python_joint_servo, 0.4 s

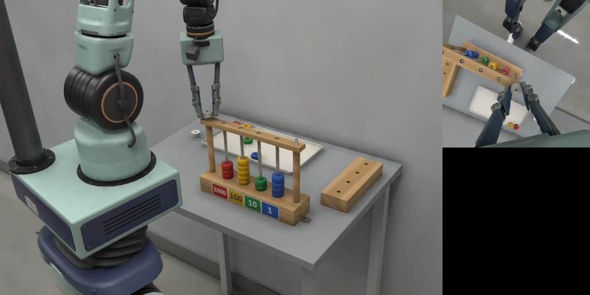R joints -1 12 22 130 -7 40 155, 356 126 227, -1 0 -100, -79 61 0, 26. Torso joints 414. Base. Camera -379 -819 781, 55 68 -49, 75 -66 -7
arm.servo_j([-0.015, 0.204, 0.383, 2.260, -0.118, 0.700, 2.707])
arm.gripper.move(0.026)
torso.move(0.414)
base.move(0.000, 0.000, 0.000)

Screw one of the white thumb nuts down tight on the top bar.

arm.servo_j([-0.014, 0.205, 0.384, 2.259, -0.119, 0.701, 2.699])
arm.gripper.move(0.039)
